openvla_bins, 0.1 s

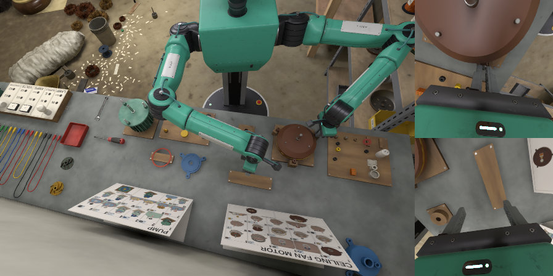R 189 114 883, 12 38 92, -38 87 -31, 80. L 536 -23 985, 11 38 92, 2 -92 38, 8. Base. Camera 1810, -12 -38 -92

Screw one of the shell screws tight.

128 128 128 128 128 128 186 128 129 128 131 138 155 28 128 128 128
